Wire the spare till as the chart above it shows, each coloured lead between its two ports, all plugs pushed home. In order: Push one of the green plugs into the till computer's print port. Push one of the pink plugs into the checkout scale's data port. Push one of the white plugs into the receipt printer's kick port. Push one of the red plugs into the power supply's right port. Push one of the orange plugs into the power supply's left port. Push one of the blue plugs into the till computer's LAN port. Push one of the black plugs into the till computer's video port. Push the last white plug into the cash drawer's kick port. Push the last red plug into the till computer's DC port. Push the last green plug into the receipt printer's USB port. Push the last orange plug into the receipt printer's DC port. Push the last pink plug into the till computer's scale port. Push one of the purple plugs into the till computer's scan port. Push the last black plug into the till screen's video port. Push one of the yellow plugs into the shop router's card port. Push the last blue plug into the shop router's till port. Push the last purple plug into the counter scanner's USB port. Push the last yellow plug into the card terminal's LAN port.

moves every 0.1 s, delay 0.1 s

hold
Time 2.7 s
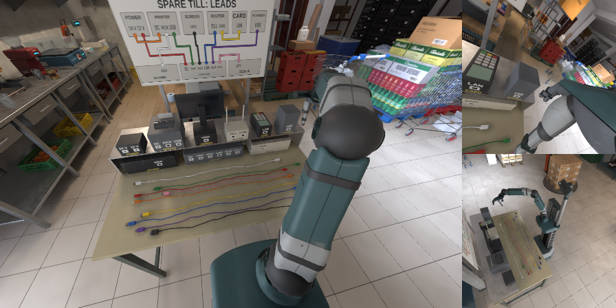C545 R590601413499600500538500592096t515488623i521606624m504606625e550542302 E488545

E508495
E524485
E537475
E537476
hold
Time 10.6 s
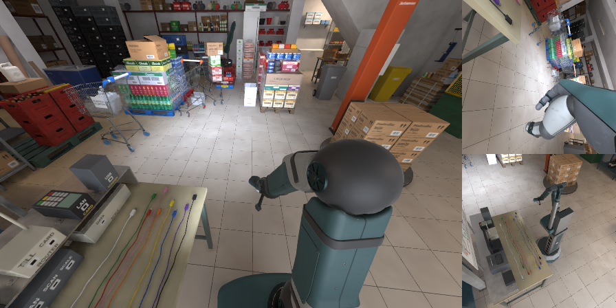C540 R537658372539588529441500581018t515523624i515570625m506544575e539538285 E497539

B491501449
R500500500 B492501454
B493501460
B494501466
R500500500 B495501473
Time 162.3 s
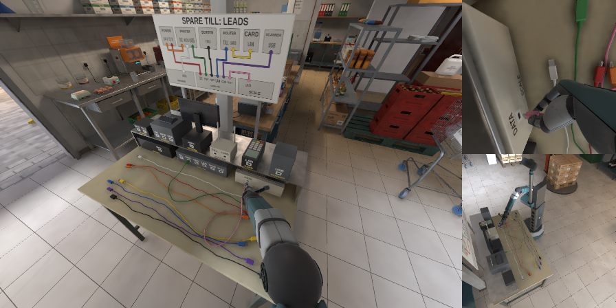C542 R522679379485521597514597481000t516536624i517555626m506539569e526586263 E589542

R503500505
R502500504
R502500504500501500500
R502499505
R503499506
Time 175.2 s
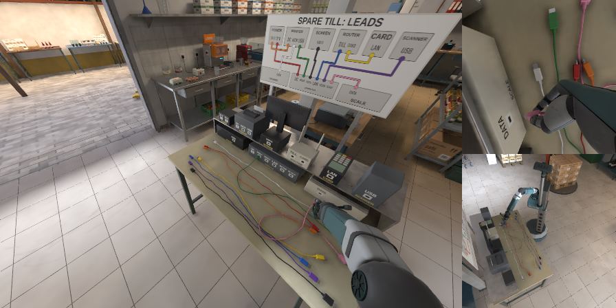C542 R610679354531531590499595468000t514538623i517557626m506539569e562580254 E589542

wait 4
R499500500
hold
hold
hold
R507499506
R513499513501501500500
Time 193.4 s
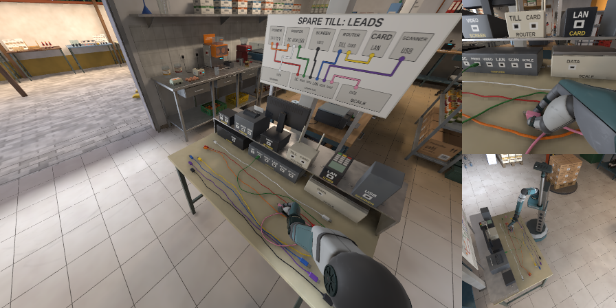C542 R568688353464575556584500554001t517533625i516555626m506543573e551578257 E589542

R499502503507504504500t500513496m500500497
R497504504511505507500t499511496i502488495m500500497
R497504505512505507500t500512496i503486495m500500497
R497504506512505507500m500500497
R497504507513504507500i502487495m500500497
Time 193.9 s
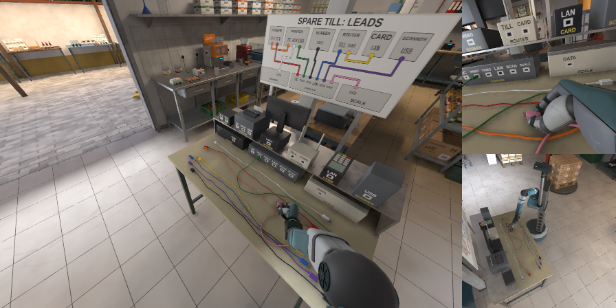C542 R567688355462562569588500548000t517534624i517555626m506543568e551582259 E589542

R497504506513504507500m500500497
R497504506514504507500
R498504505511502505500m500501498
hold
R500501500502500501500
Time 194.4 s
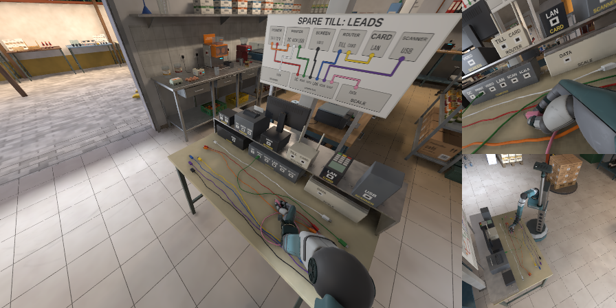C542 R565689358461541582590499543000t517534624i516555626m506544565e550591263 E589542

Ri502486495m500501498
hold
Rt501519493i504480491m500500499
Rt502527489i506472487
Ri506472486
Rt502527488
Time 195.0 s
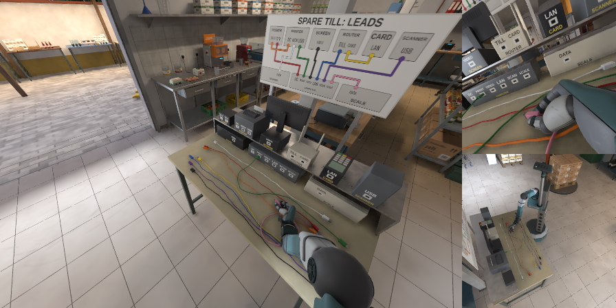C542 R565689358461540583590499543000t517534624i516554626m506545563e550592263 E589542

Rt502528488i506472486
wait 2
Rm499498503
hold
Rm499498503
Rm500497503
hold
Rm500497503
hold
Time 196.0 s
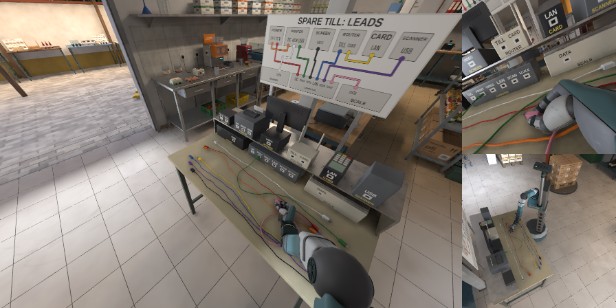C542 R565689358461540583590499543000t517535624i516554626m506540568e550592263 E589542

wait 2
R500494501
R500486501
R500477500500500500500
R500472499500501502500
R500470498499502507500
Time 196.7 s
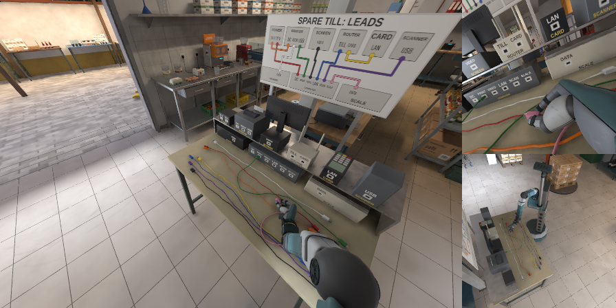C542 R565684358461541583590500543000t516535624i516554626m506539569e550587262 E589542

R498472497499504513500
R497478496499505516500
R497485495499506518500
R498489495498507518500
R497491495498507518500
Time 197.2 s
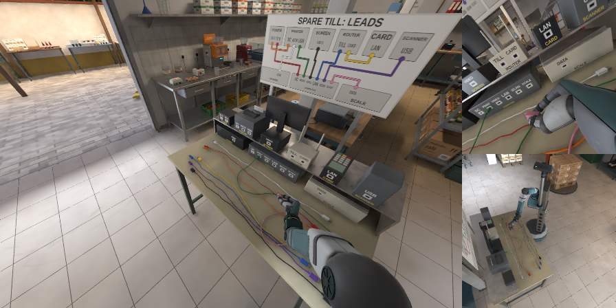C542 R564671357459532585591521535000t516535624i516554626m506539569e548575256 E589542

R497492496499507517500
R497493495498507517500
R497493495498508517500
R497494495498508517500
R497495495498508517500
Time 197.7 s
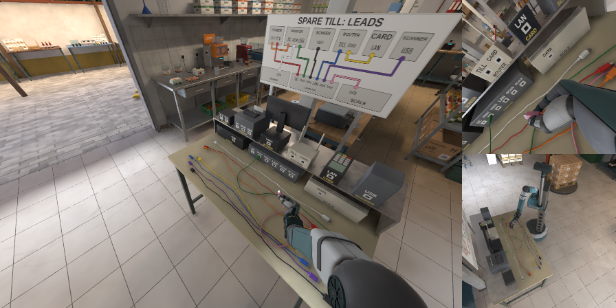C542 R563666354462522590583551522000t516535624i516554626m506539569e546569252 E589542

R497495495498509517500
R497495495498509517500
R496495495498509517500
R496495496497509516500
R496495496497510516500
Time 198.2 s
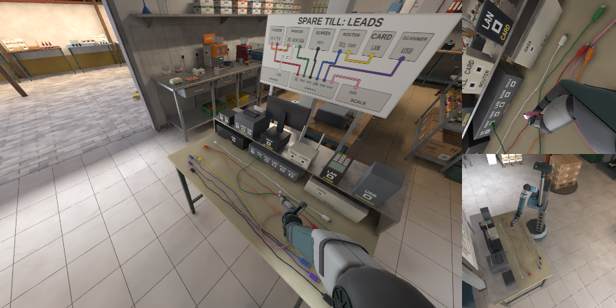C542 R562663352472514595566575508000t516535624i516554626m506539569e544564249 E589542

R496494496498510516500
R496495495497510515500
R496494495497511515500
R496494496497511515500
R496494496497511515500
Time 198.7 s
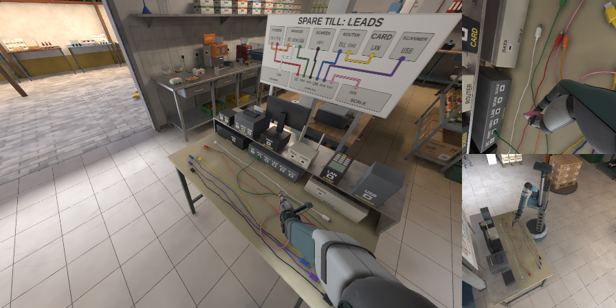C542 R560660350487513598541591494000t516535624i516554626m506539569e542560245 E589542

R496494496497512515500
R496494496497512515500
R496494496497511513500
R497497497498507508500
hold
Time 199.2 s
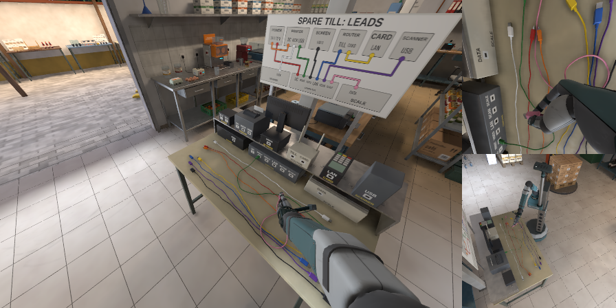C542 R559658348504517599513598483000t516535624i516554626m506539569e540556242 E589542

hold
hold
B501500500
B508500501
B521500502
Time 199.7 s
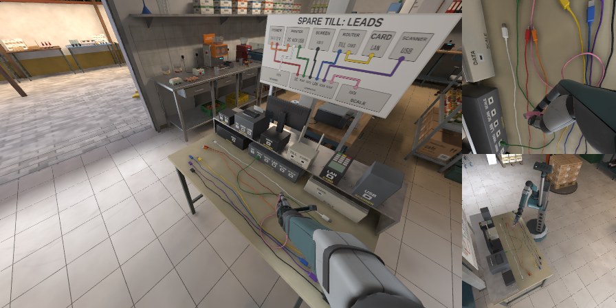C542 R559657347506517598510598482000t516535624i516554626m506539569e540556242 E589542

B535500509
B541501516
B536502516
B521501513
hold
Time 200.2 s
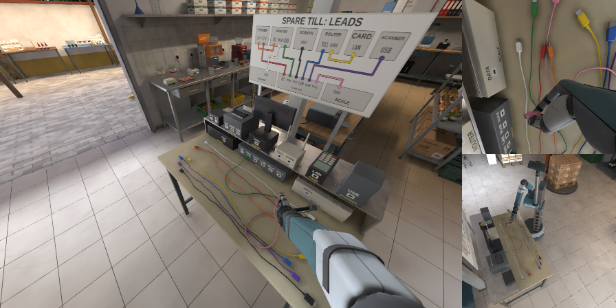C542 R558658347506517598510598482000t516535624i516554626m506539569e538556242 E589542

hold
hold
hold
hold
hold
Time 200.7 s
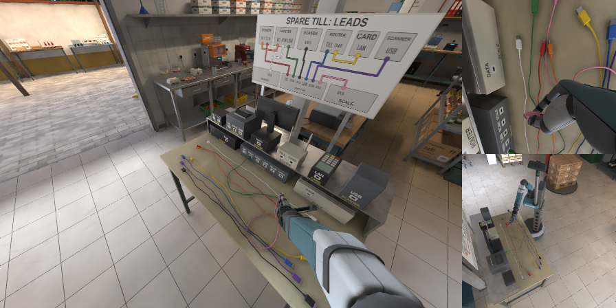C542 R559658347506517598510598482000t516535624i516554626m506539569e539556242 E589542

hold
R502501499
R510509497500502500500
R521518495500504500500
R531526494500506500500
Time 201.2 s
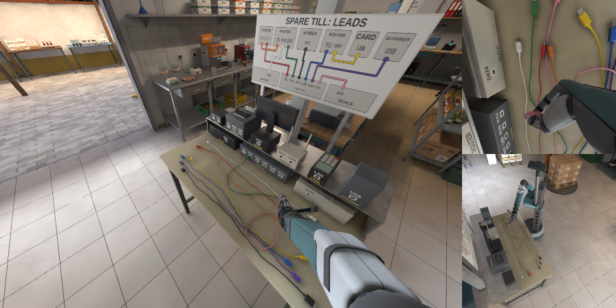C542 R562660347508517598510598482000t516535624i516554626m506539569e540556242 E589542

R537530493500507500500
R540532496500507500500
R542530501500507500500
R539523510501506500500
R532515516501505500500
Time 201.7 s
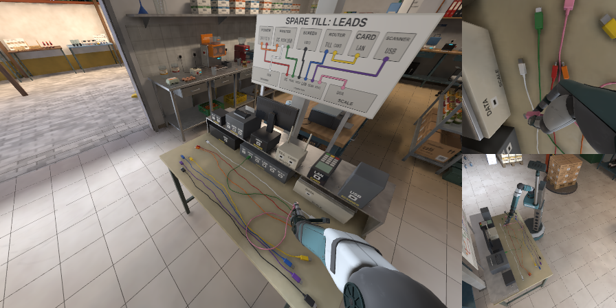C542 R582676346519517597507598481000t516535624i516554626m506539569e549567250 E589542

R524509516
R518505514501502499500
R513503510
R509501508
R505500504500501500500
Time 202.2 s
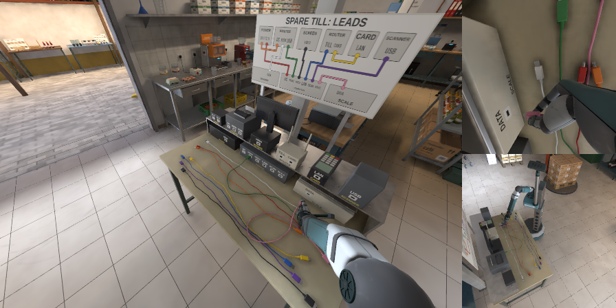C542 R592680353523516596507598482000t516535624i516554626m506539569e555576254 E589542

hold
hold
hold
hold
R508501505501501500500
R516501511503502499500
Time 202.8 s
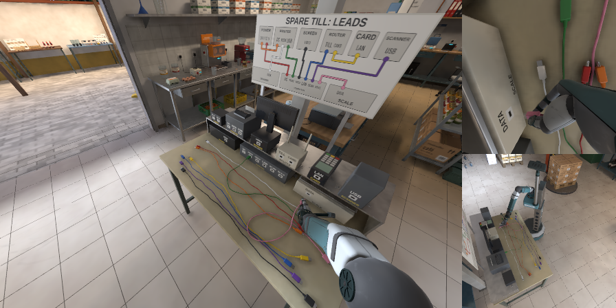C542 R593679354524515596507598482000t516535624i516554626m506539569e555577255 E589542

R517501512
R512500509501501500500
R507500505500501500500
R504501503
R502502502
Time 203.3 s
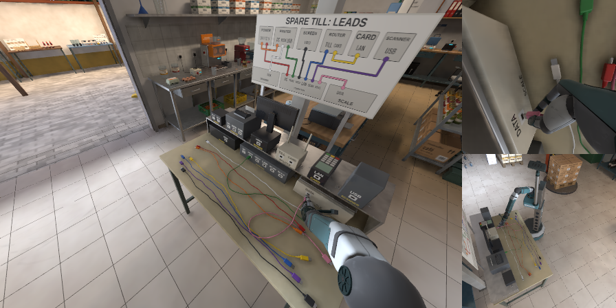C542 R600680359527513596507599484000t516535624i516554626m506539569e558582257 E589542

R501502501
R502501501
R503500502
R501500503
R499498503
